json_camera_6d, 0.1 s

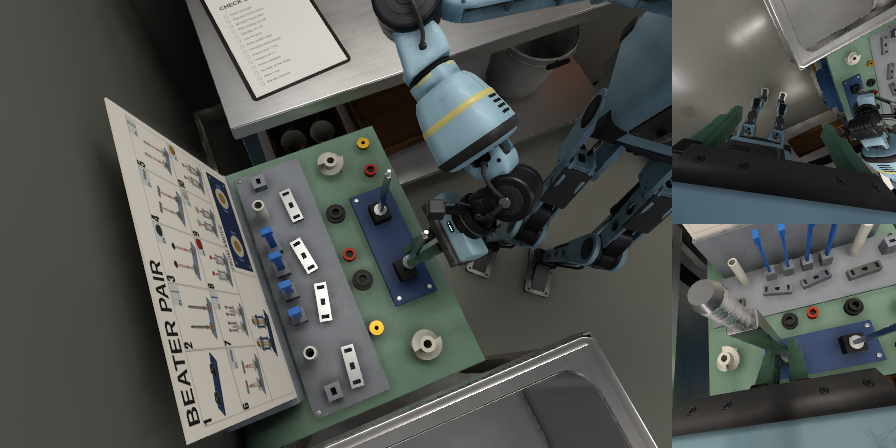R 136 54 744, -56 48 67, -35 -88 32, 12. L 488 27 380, 2 34 94, -94 -32 13, 110. Base. Camera 1629, -1 -34 -94
{"right": {"position": [0.136, 0.054, 0.744], "rotation": [-0.745, 0.057, -0.664, -0.354, -0.878, 0.323], "gripper": 0.012}, "left": {"position": [0.488, 0.027, 0.380], "rotation": [-0.343, 0.886, -0.311, -0.939, -0.317, 0.131], "gripper": 0.110}, "base": [0.000, 0.000, 0.000]}

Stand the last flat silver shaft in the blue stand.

{"right": {"position": [0.136, 0.054, 0.745], "rotation": [-0.744, 0.060, -0.665, -0.358, -0.876, 0.322], "gripper": 0.000}, "left": {"position": [0.488, 0.027, 0.380], "rotation": [-0.343, 0.886, -0.311, -0.939, -0.317, 0.131], "gripper": 0.110}, "base": [0.000, 0.000, 0.000]}
